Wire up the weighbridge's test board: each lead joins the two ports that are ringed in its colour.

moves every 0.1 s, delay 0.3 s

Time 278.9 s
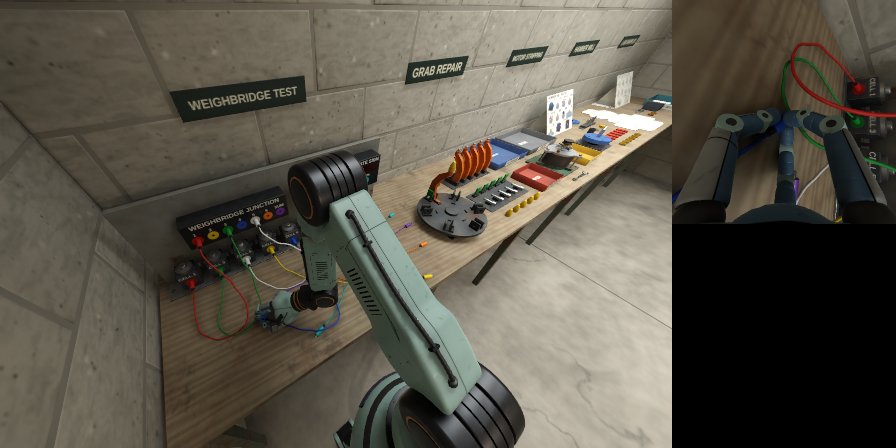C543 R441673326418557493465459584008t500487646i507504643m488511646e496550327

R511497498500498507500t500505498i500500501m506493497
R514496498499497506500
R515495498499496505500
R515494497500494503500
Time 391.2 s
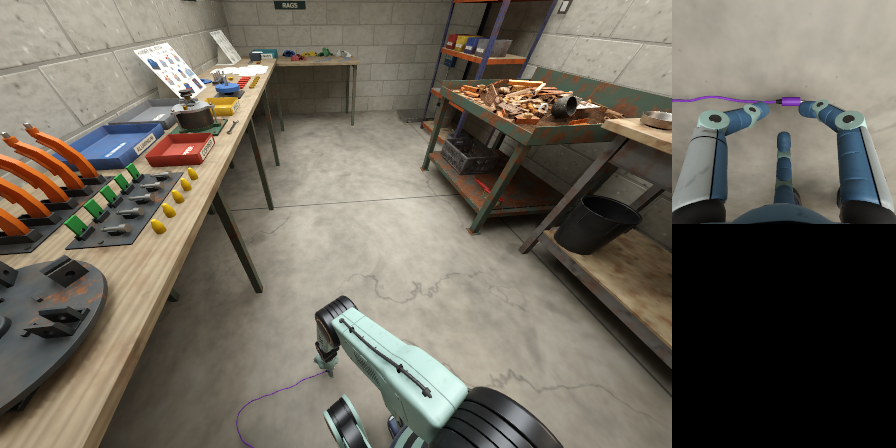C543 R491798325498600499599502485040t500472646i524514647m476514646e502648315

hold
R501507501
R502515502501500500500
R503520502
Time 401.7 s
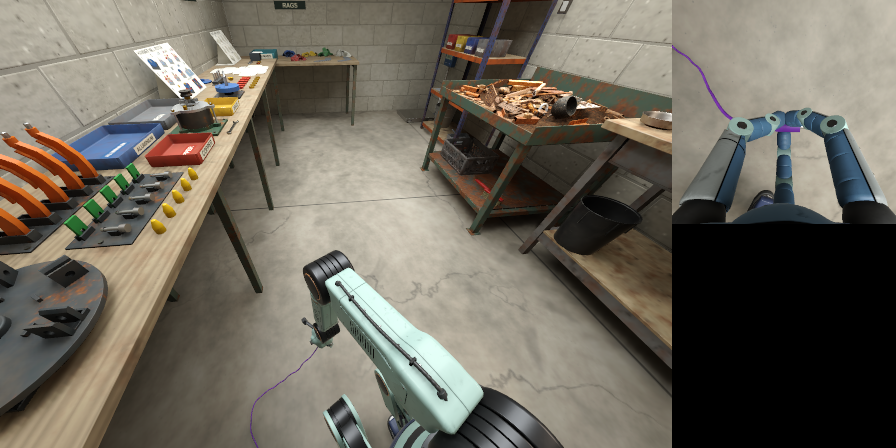C543 R482759343484597521585503552008t500495645i507504643m481511646e496611326

R492449521510487500500
R493450521510488500500
R493449521511489500500
R494449520512490500500
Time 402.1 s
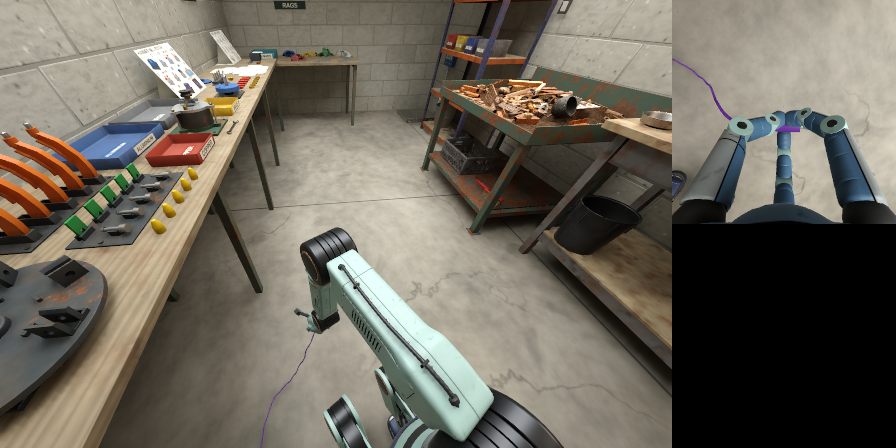C543 R477735353477592533569492572008t500495645i507504643m481511646e497588327

R495448520512490500500
R496448518512490499500
R497448516512491499500
R498448515512491499500
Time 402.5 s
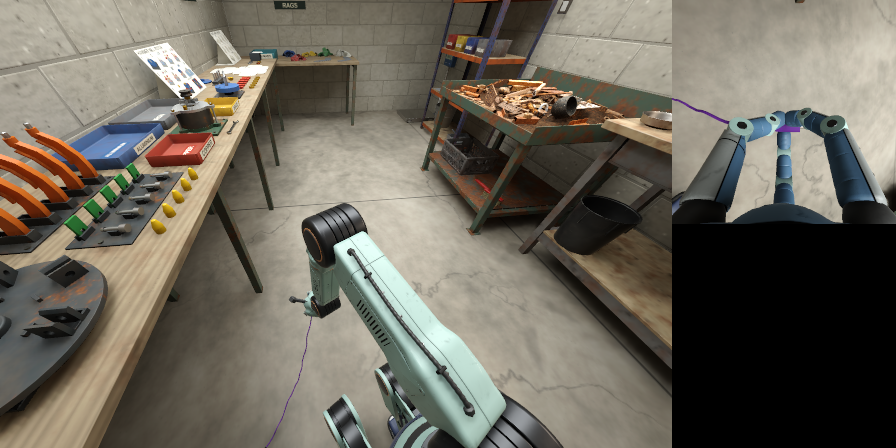C543 R474712362471585543556479580008t500495645i507504643m481511646e501570324

R500446513512491498500
R501445511513492498500
R503445510514493497500
R506447511513493497500
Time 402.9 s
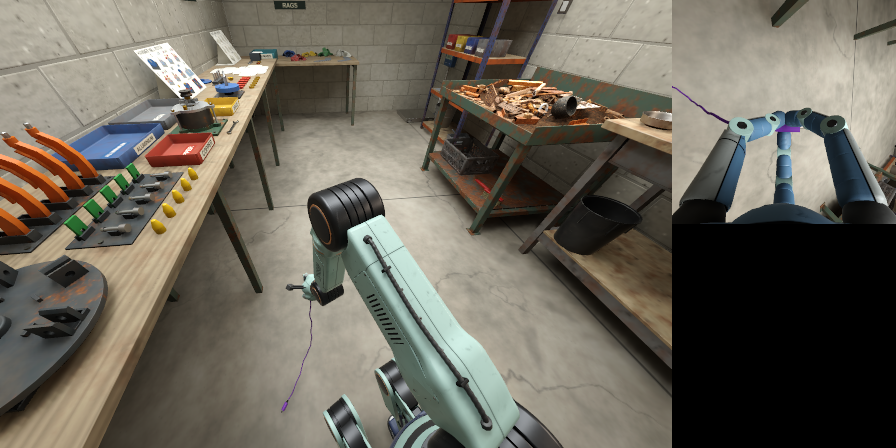C543 R473689369465577553544463582008t500495645i507504643m481511646e506553319

R509447512513494497500
R513449514512496496500
R517451517511498496500
R521452520510500497500
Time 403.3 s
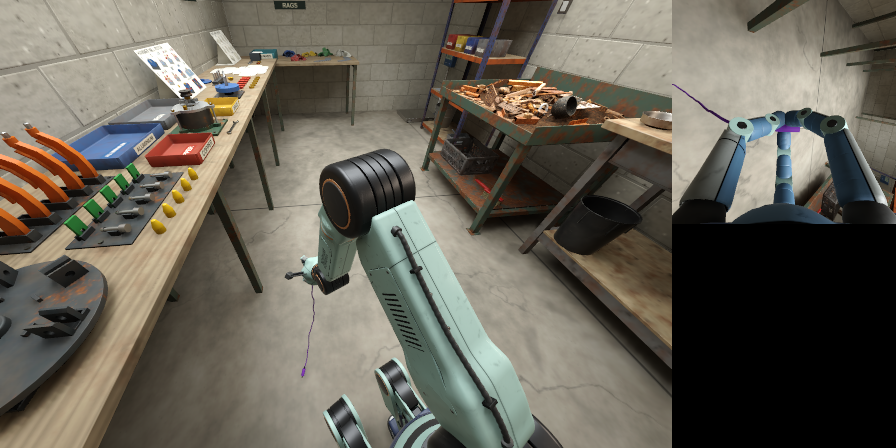C543 R474668373462568562535448578008t500495645i507504643m481511646e511542313

R524455522509502497500
R527458524507504496500
R529460525506505496500
R531462526505506497500
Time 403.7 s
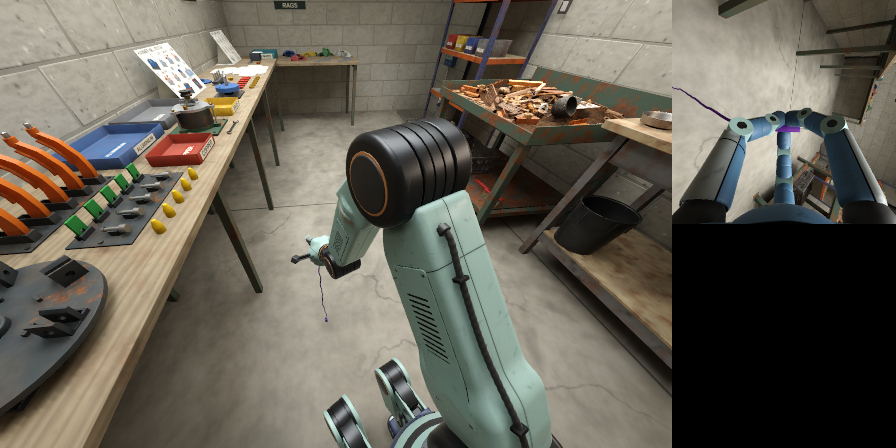C543 R481646381463559571528434569008t500495645i507504643m481511646e520529304

R533464526505506498500
R535465526504507498500
R537467524503508498500
R538466524502509498500
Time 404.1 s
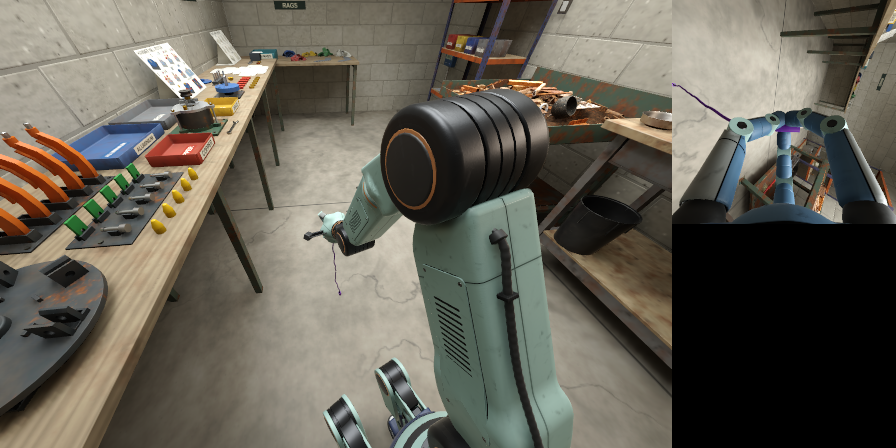C543 R494629392470554579529426561008t500495645i507504643m480511646e527522297

R539466523502509498500t500510494m516491492
R540467520502509498500
R541465517502509498500
R540465515501509499500
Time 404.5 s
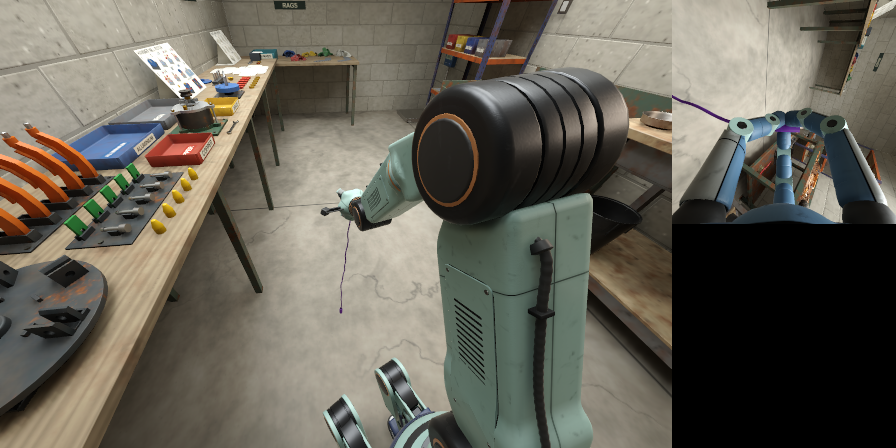C543 R510614403481551584533423554008t500495645i507504643m480511646e532518292

R540464513501508499500
R541464510502508498500
R542462508502509498500
R542461505502509499500m514488492
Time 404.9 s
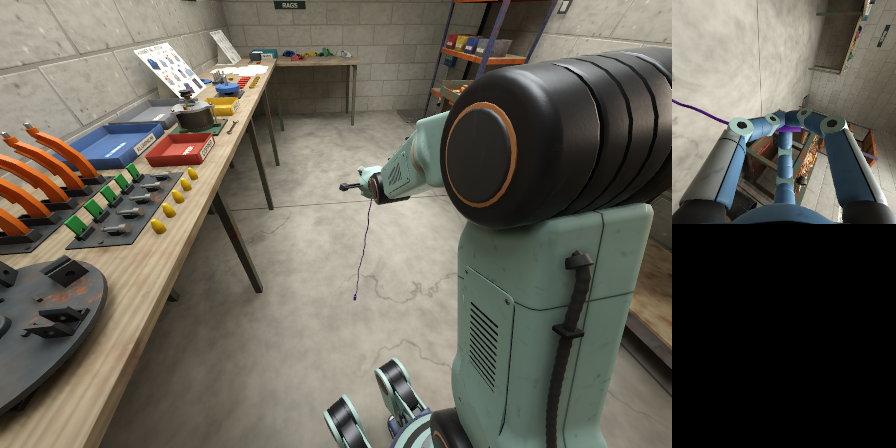C543 R527599411493549587538421548007t500495645i507504643m481512646e536515287

R540462503502508499500
R541461500502508498500
R541460498501509498500
R541459495501509499500
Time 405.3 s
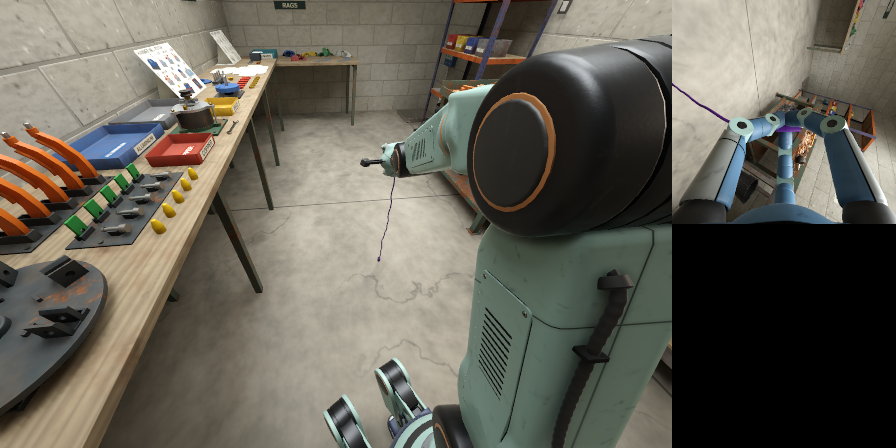C543 R545583415504547588542419541007t500495645i507504643m481512646e538512282

R539459493502509499500
R538459490502508498500
R538459487502508498500
R536458485502509498500
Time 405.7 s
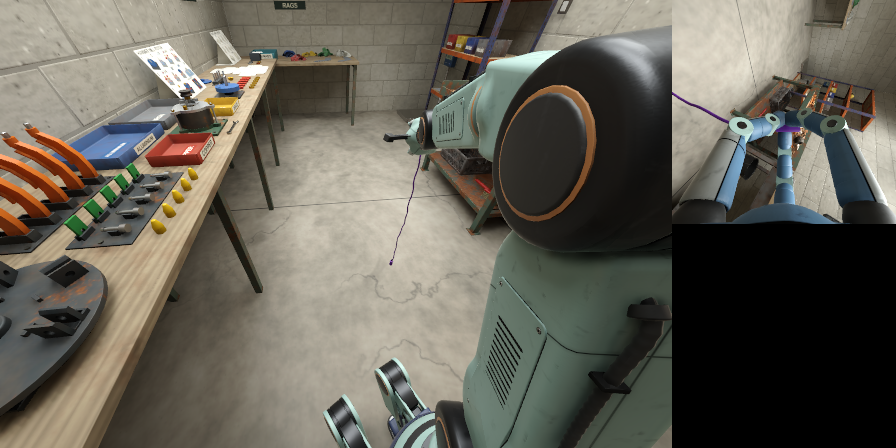C543 R562566414516545588545418534007t500495645i507504643m481512646e539511277

R534458483502509498500
R532459480502509498500
R531459478502509498500
R529457476501509498500
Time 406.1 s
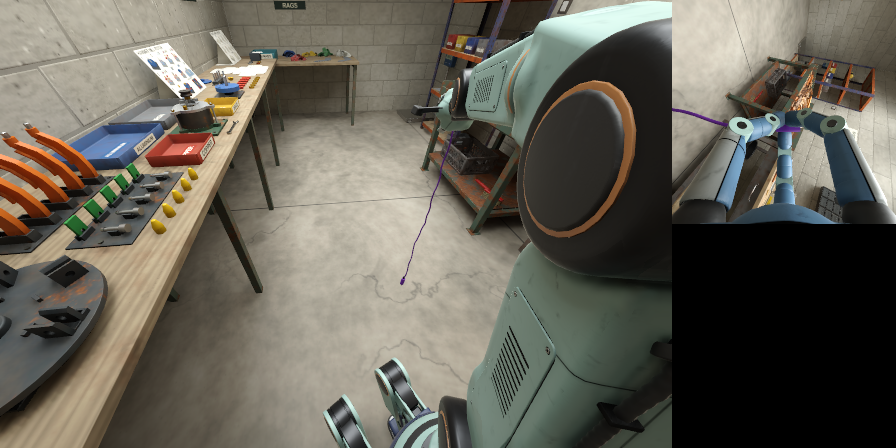C543 R580546408529542586547415525007t500495645i507504643m481512646e538509270

R526458475501508499500
R524459473502508499500
R522461472502509498500
R518465473502508498500
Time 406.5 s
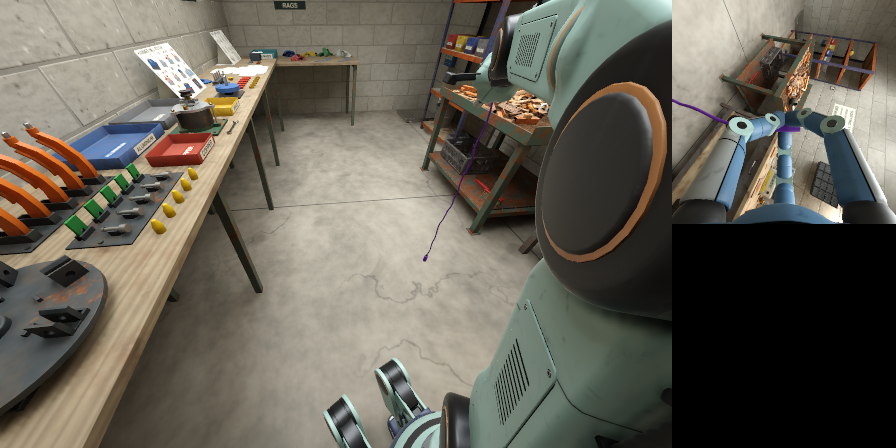C543 R591530400540539583548414518007t500495645i507504643m481512646e536508266

R514469475501507498500
R511474478501506498500
R508479482501505499500
R506483485501504499500
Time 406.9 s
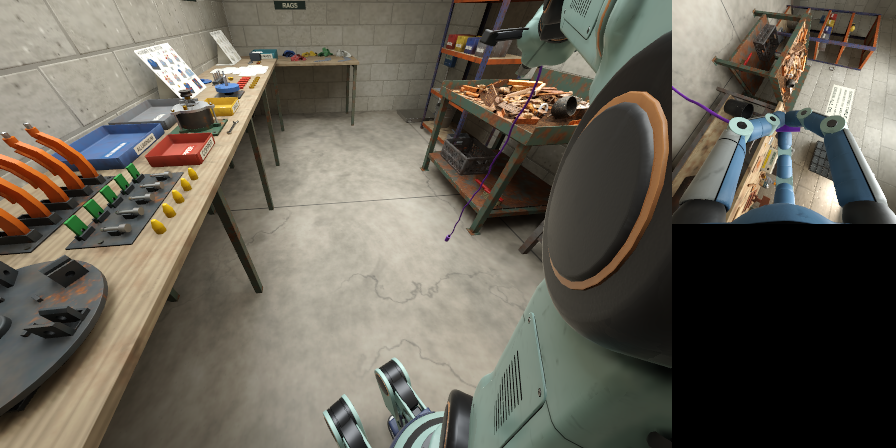C543 R601513388550536579548413510007t500495645i507504643m481512646e533508261

R504488489500503499500
R503494494500502500500
R501498498m514488492
hold
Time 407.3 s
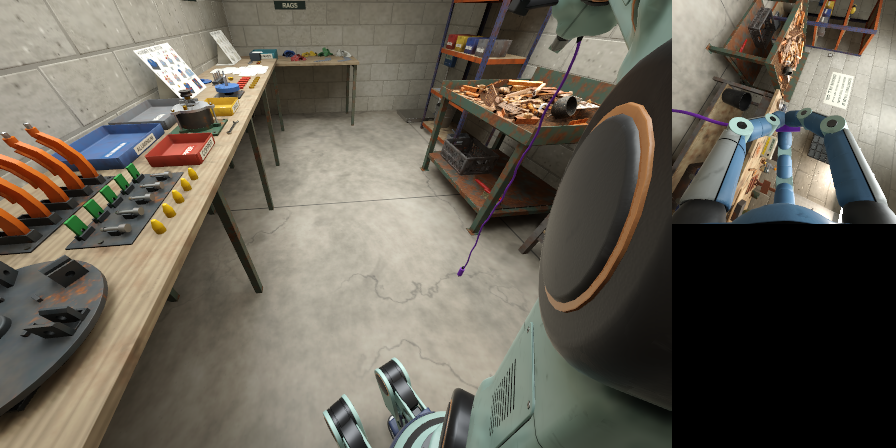C543 R605503380556534576547412506007t500495645i507504643m481512646e531508259

hold
hold
R500499501
R500497500e501497500
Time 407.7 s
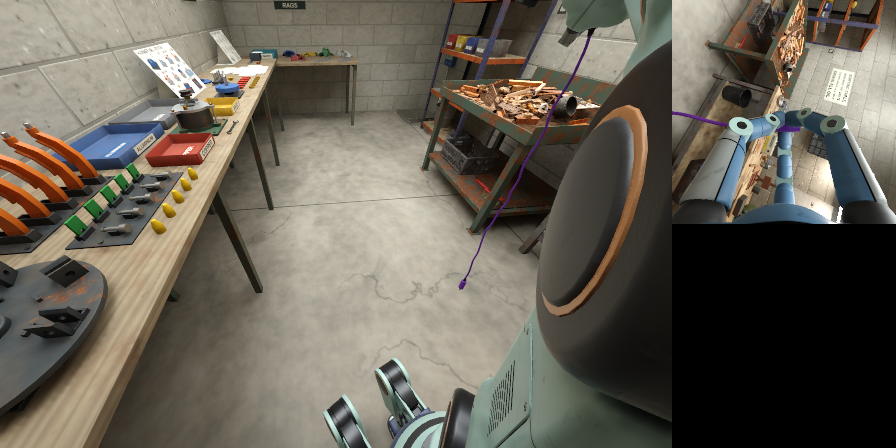C543 R606502378557535575547412505007t500495645i507504643m481512646e531508259

R500493500e501493499
R500488499e502489498
R501484499e504484497
R501480499e505480496
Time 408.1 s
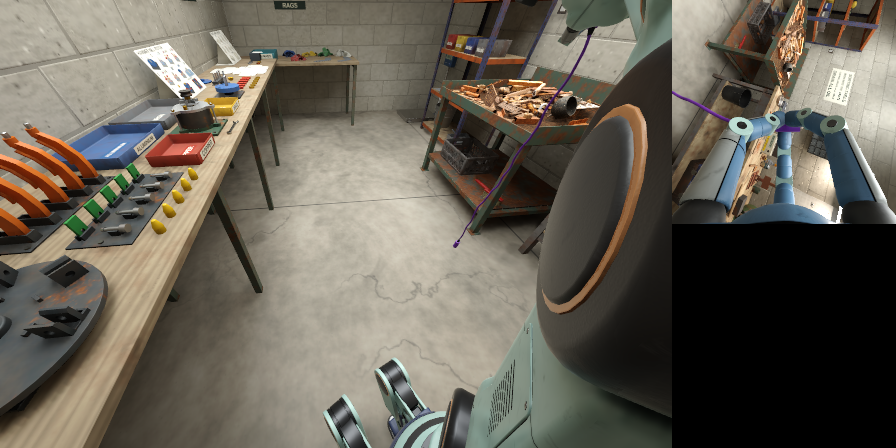C543 R606501378557535574547412505007t500495645i507504643m481512646e531508259

R501476499e507478496
R501472499e507477497
R500473500e507476496
R500477500e507476495
